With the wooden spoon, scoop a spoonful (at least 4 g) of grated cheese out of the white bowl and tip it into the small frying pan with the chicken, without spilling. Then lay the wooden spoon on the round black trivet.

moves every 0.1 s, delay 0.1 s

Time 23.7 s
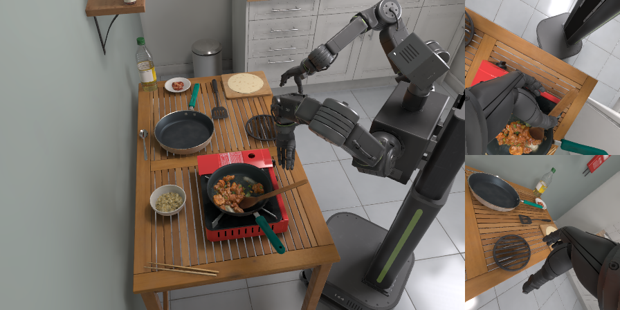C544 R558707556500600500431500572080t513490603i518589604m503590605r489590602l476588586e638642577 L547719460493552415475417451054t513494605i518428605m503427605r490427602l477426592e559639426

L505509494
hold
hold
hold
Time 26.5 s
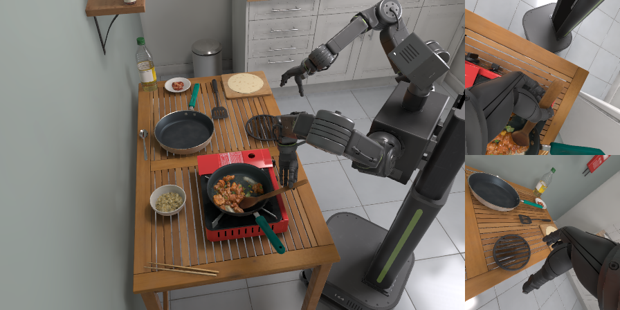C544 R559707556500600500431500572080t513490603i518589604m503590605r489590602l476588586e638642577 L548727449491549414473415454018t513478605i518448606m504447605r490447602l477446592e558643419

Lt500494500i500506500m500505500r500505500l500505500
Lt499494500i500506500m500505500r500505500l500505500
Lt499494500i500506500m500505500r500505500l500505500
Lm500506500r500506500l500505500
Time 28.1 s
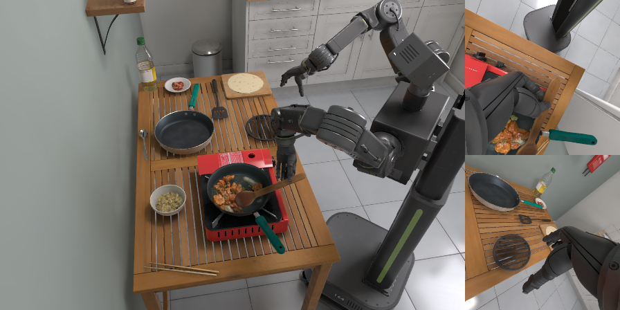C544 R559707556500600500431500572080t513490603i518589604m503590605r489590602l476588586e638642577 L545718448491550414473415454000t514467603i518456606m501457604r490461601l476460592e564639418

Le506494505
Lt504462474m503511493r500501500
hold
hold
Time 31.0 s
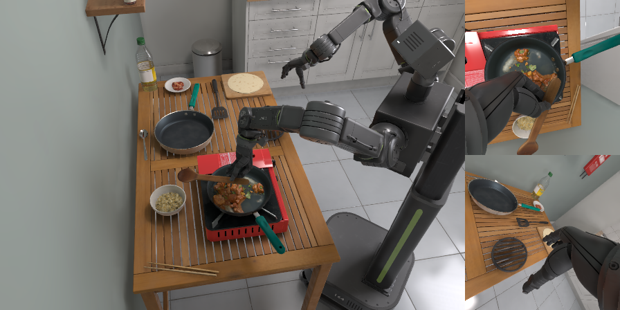C544 R559697555500600500431500572080t513490603i518589604m503590605r489590602l476588586e638632576 L495716446435542437461410480000t514467604i518456606m504456604r489461602l476460592e552639422

L455505486489524503500e488518495
L458504485489524502500e489518494
L460502484488523502500e491516494
L463501483487523501500
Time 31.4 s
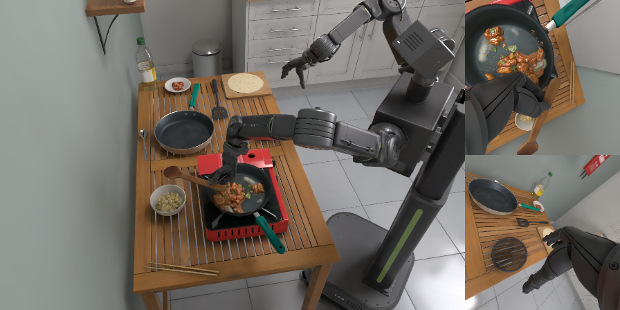C544 R559697556500600500431500572080t513490603i518589604m503590605r489590602l476588586e638632577 L481718443421535450461408497000t514467604i518456606m504456604r489461602l476460592e549643421

L465500482487522500500
L467499482486522499500
L469498480486522498500t501463476i497529482
L471497480485522497500
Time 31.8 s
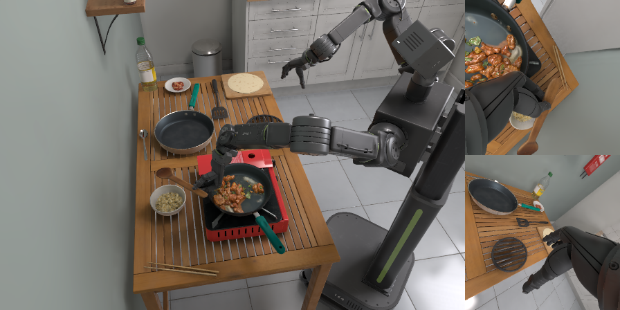C544 R559697556500600500431500572080t513490603i518589604m503590605r489590602l476588586e638632577 L468719438410529468464409522000t514467604i518456606m504456604r489461602l476460592e547647419

L474496479485521496500
L476495479485521496500
L478494479485520495500
L479493478485520494500
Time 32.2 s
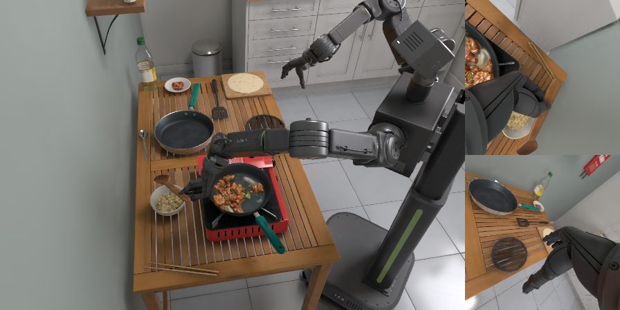C544 R559697555500600500431500572080t513490603i518589604m503590605r489590602l476588586e638632577 L459718433406528483467415542000t513467604i518457606m504456604r489460602l476460592e546649418

L480492478485519493500
L482491478485519493500
L484491480485517492500
L486492484484516492500
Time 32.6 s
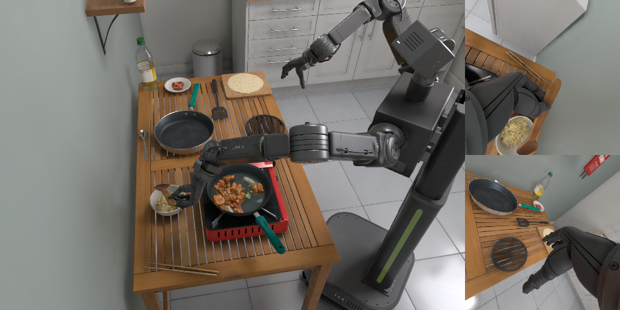C544 R559697555500600500431500572080t513490603i518589604m503590605r489590602l476588586e638632577 L451716426406534500474427564000t513467604i518457606m504456604r489460602l476460592e547651416

L489495494483512492500
L492498504482508493500
L495500511484504495500
L497501513487502497500
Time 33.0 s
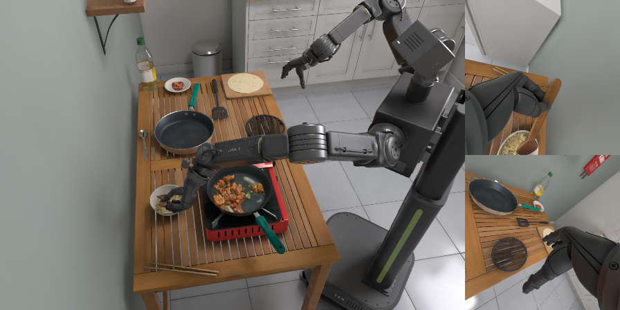C544 R559697555500600500431500572080t513490603i518589604m503590605r489590602l476588586e638632577 L447715424410543505477443579000t513467604i518457606m504456604r489460602l476460592e544651421

L499501510492500499500
hold
hold
hold
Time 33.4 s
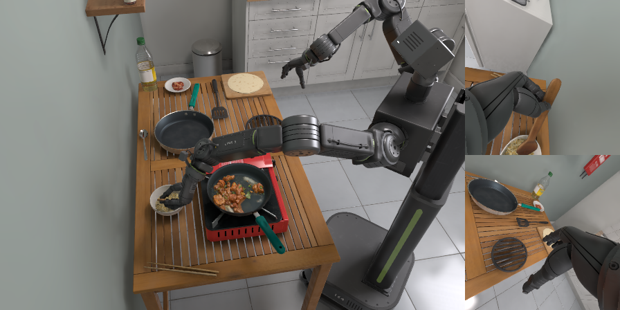C544 R559697556500600500431500572080t513490603i518589604m503590605r489590602l476588586e638632577 L447716427410545502477451584000t513467604i518457606m504456604r489460602l476460592e542651425

hold
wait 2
L502498500t501462476m500511494r501505497
hold
L503498500
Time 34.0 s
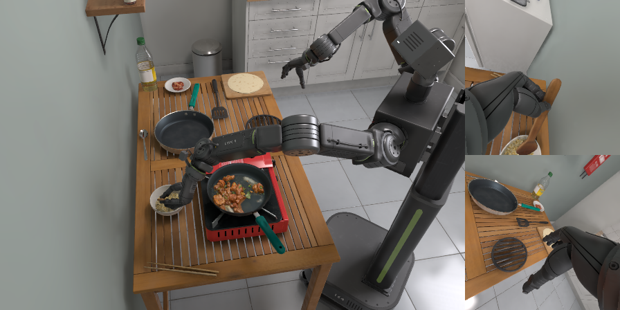C544 R559697556500600500431500572080t513490603i518589604m503590605r489590602l476588586e638632577 L447716427410544502477451584000t513468604i518457606m506457604r489461602l476460592e543651425

hold
hold
hold
L502502501499500499500
L502507503497500499500
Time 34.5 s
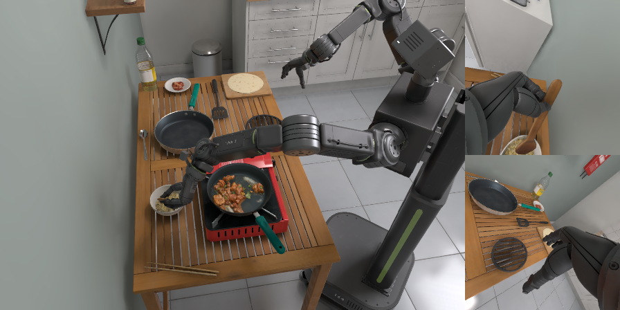C544 R559697556500600500431500572080t513490603i518589604m503590605r489590602l476588586e638632577 L447716427410544502477451584000t513468604i518457606m507457604r489461602l476460592e543651425

L502513506495499499500
L502517508494498499500
L502520509495498499500e489516511
L503521508496499499500e489517509
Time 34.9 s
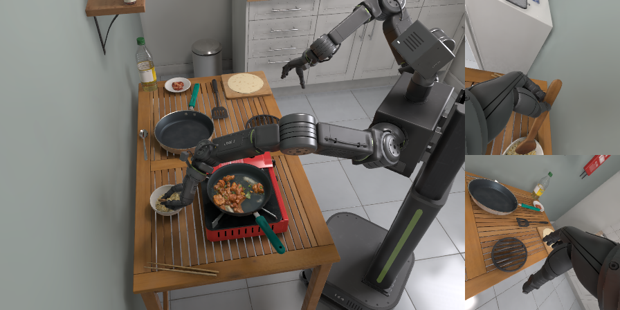C544 R559697556500600500431500572080t513490603i518589604m503590605r489590602l476588586e638632577 L447720428411546498475455586000t513468604i518457606m507457604r489461602l476460592e540653430

L502521506t502461475r502506497e491517505
R501499500 L502520505e492514507
L501520505502500500500
L501519505504500501500
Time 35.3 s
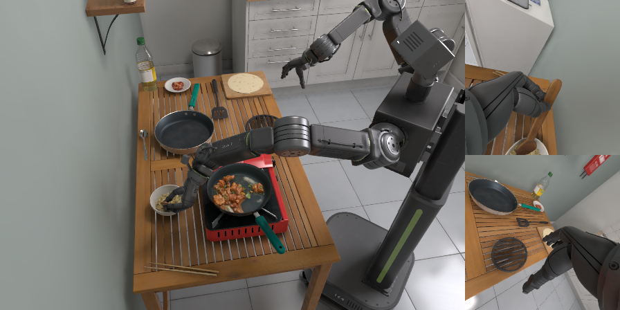C544 R559697555500600500431500572080t513490603i518589604m503590605r489590602l476588586e638632577 L447727430411546496474458587000t513468604i518457606m507457604r489461601l476460592e538658431

L501518504507500501500
L501516504510500502500m498511493r501504498
L501516502513500502500
L502518500515500503500
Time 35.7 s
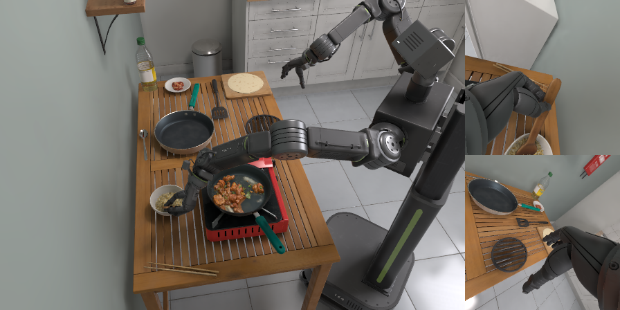C544 R559697556500600500431500572080t513490603i518589604m503590605r489590602l476588586e638632577 L447733432411545500475451583000t513468604i518457606m504457604r489462601l476460592e537661430

L502520497518500504500m501508495r502505498e501509485
L503522495520500504500m502507496e502510482
L503521494520500504500
L503519493520500504500r500504498
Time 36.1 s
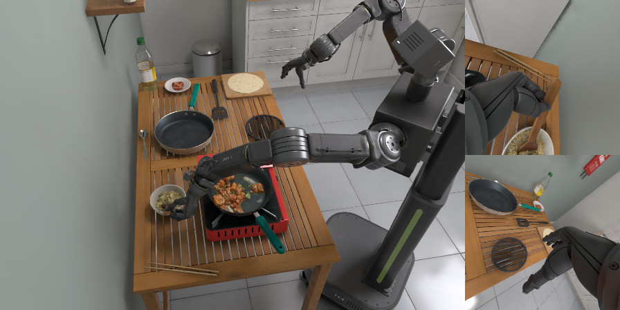C544 R559697556500600500431500572080t513490603i518589604m503590605r489590602l476588586e638632577 L447740431409541508476435572000t513468604i518457606m501457604r490461602l476460592e537664424

L503517494519501504500
L503515494518501504500
L503513495517500504500m503508496r502506497
L503511496517500504500
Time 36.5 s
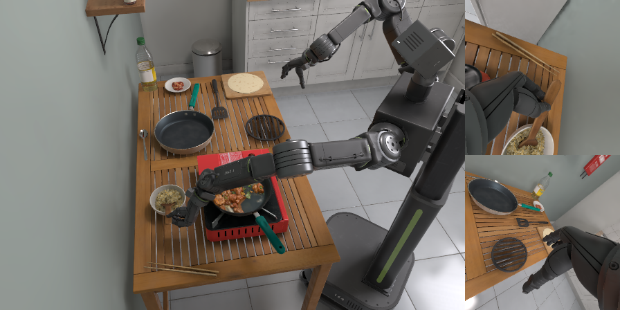C544 R559697556500600500431500572080t513490603i518589604m503590605r489590602l476588586e638632577 L448745429408536516479421557000t512468604i518457605m501457604r489460602l476460592e539667417

L502510497516500504500
L502510497515500503500m500510495r501506497
L502509497515500503500
L502509497515499503500
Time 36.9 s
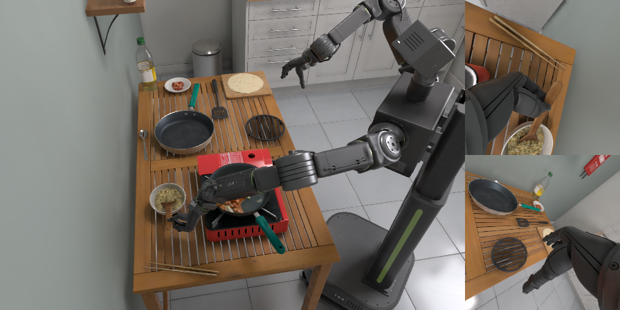C544 R559697556500600500431500572080t513490603i518589604m503590605r489590602l476588586e638632577 L448749428407529522482411543000t513469604i518458605m505457604r490460603l476460592e541671411

L502509497515499504500
L502508497514499504500
L502507497514499504500
L502506497513499503500
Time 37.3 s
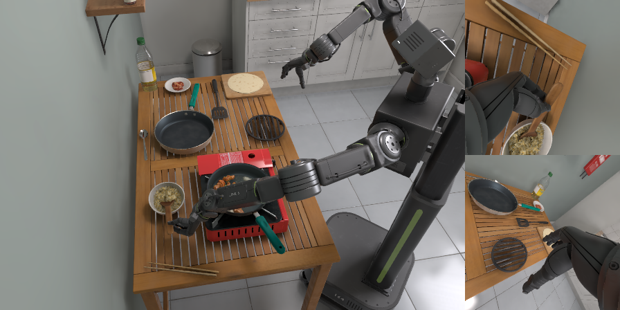C544 R559697556500600500431500572080t513490603i518589604m503590605r489590602l476588586e638632577 L448752427406523525485405528000t512469604i518459605m504457604r490459603l476460592e543675407

L502503496512499503500t504460474i497525484r501508495
L502501497512499503500
L502500497511499503500
L502499497511499503500
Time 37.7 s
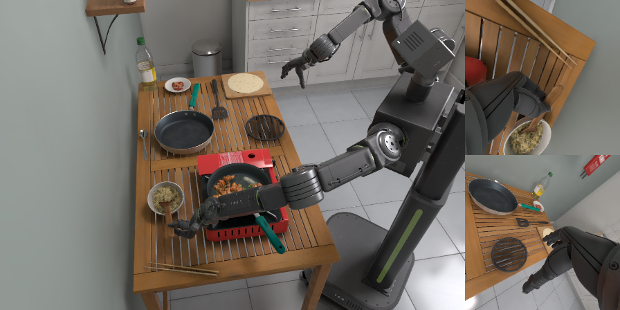C544 R559697556500600500431500572080t513490603i518589604m503590605r489590602l476588586e638632577 L448753426405517527487402514000t511469604i518459605m504457604r489459602l476460592e544678404

L502498496510499503500
L502497495510499503500
L503496495510500502500
L503495495509500502500
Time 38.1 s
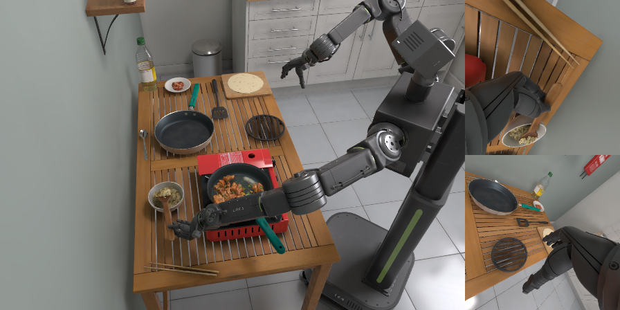C544 R559697556500600500431500572080t513490603i518589604m503590605r489590602l476588586e638632577 L448753425404511527489401503000t511469604i518459605m504457604r489459602l476460592e545679402

L503494496508500502500
L503495496506499502500
L503497498504499501500
hold
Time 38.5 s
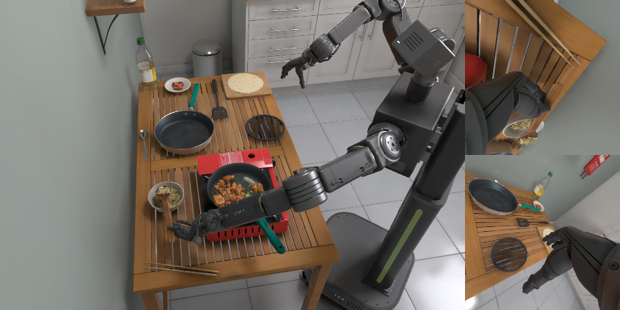C544 R559697556500600500431500572080t513490603i518589604m503590605r489590602l476588586e638632577 L448751423404507528491401495000t511469604i518459605m504457604r489459602l476460592e546677402

L502498500
hold
hold
hold
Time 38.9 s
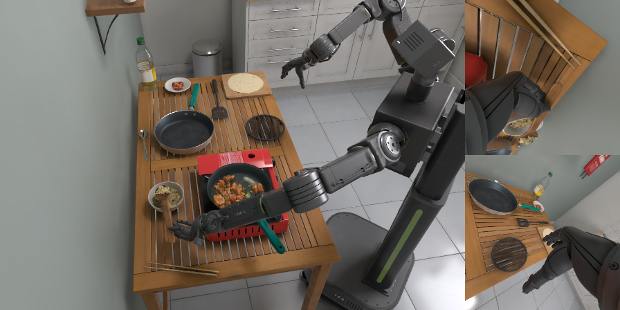C544 R559697556500600500431500572080t513490603i518589604m503590605r489590602l476588586e638632577 L449751423404507527491401493000t511469604i518459605m504457604r489459602l476460592e545677402

Lt506460474r502509495
hold
L502497500
L503495500501501500500m500509494r504509495
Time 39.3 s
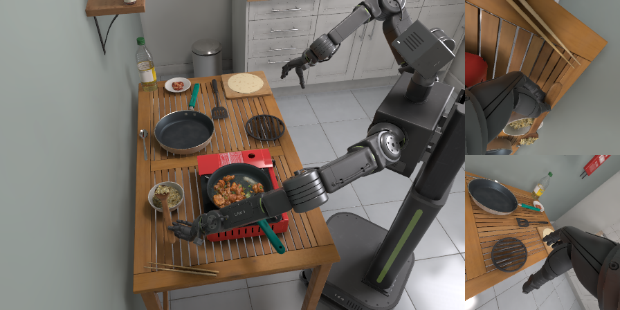C544 R559697556500600500431500572080t513490603i518589604m503590605r489590602l476588586e638632577 L448751423404507527491401493000t512469604i518459605m504456605r489464599l476460592e545677402

L504489500502502500500i497524485m500513492r501500501
L506483499502503500500
L507475498503503499500t510463476m499516490e496469516
L508469496503504499500e498464518
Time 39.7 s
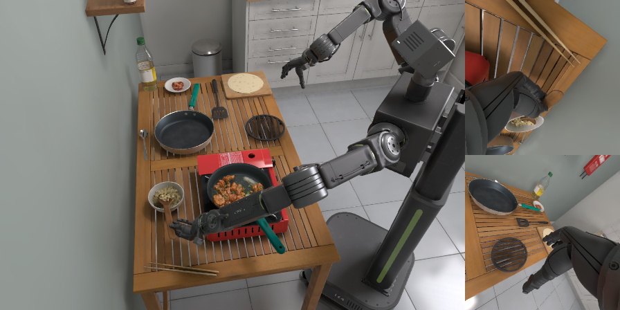C544 R559697556500600500431500572080t513490603i518589604m503590605r489590602l476588586e638632577 L449749423405507529491401492000t506466603i518461604m504452606r491467599l476460592e545673404

L509465496504504499500t516465478i498520487e499463519
L510463495504505499500t518465478i498518489m500519489r500499500
L511464496504506499500t520466478i498515490m500521487
L512466498503507499500
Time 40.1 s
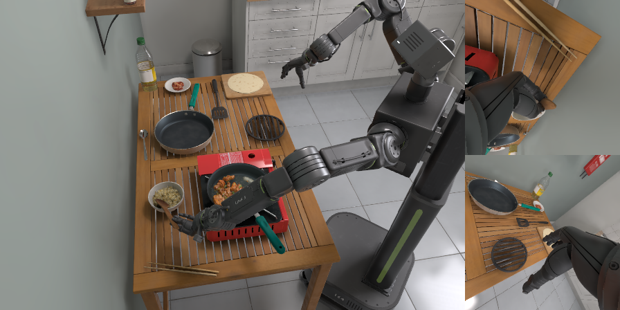C544 R559697556500600500431500572080t513490603i518589604m503590605r489590602l476588586e638632577 L452738422406507535489401488000t502464601i517466602m505451606r491466599l476460592e546659410

L514469500503510499500t522466478m500522486
L516473503502513499500
L518478504501516499500
L519482505500518500500t523466476i498514491r499499500
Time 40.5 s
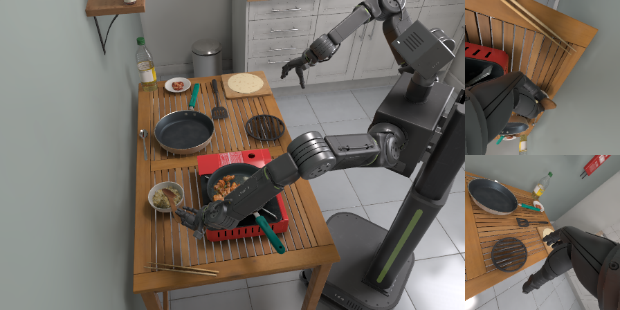C544 R559697556500600500431500572080t513490603i518589604m503590605r489590602l476588586e638632577 L456729422411507545486402487000t502464601i517466602m504451606r491466599l476460592e548652411

L518485505500519500500
L517488505500520500500e500498502
L516490504500520500500e498501502
L515492504499521500500
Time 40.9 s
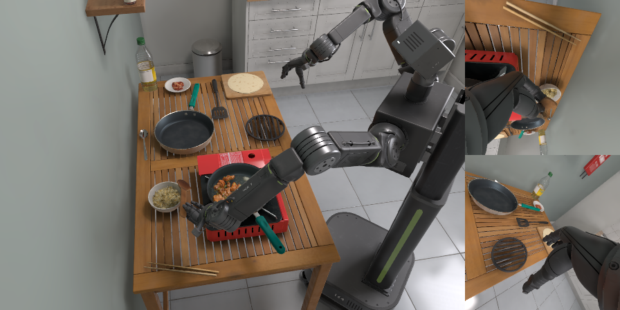C544 R559697556500600500431500572080t513490603i518589604m503590605r489590602l476588586e638632577 L462724424422507562483402490000t502464601i517465602m504451606r490465599l476460592e549650412

L514494503499521501500
L513497501500521501500
L511499499500520501500t523465476
L510501498500520500500
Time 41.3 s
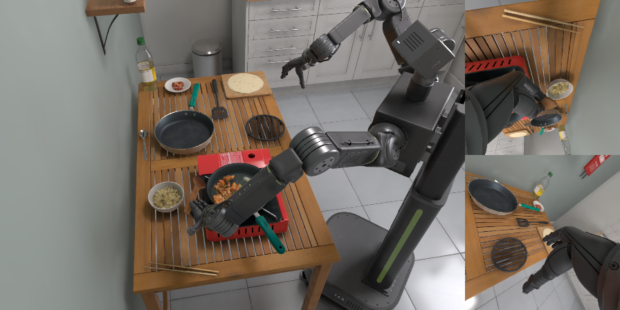C544 R559697556500600500431500572080t513490603i518589604m503590605r489590602l476588586e638632577 L466723425438507578482402495000t502464601i517465602m504451606r490465599l476460592e548653411

L509503497500520500500
L510506496500521500500t523464474i499513491m501523485
L509507494499520501500
L509506494498519502500i499510493e494528492
